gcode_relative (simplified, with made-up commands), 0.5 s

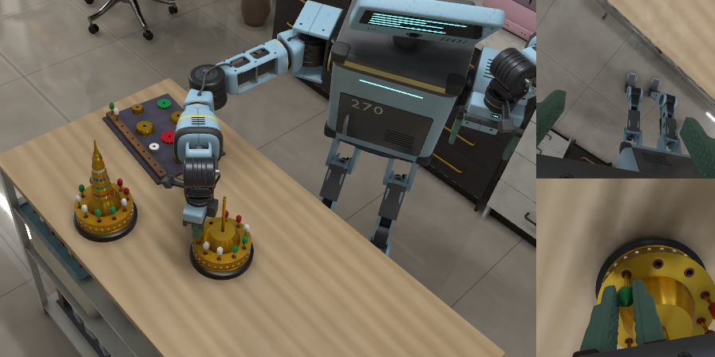R 609 -342 113, 0 0 -100, -99 -14 0, 15. L 364 234 427, 0 0 -100, 0 -100 0, 110. Base. Camera 1525 57 1356, -67 -17 -72, -34 94 9

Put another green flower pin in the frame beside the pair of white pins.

T1 G91 G1 X0.1 Y0.1 Z-16.7 A0.0 B0.0 C0.0 S0.0
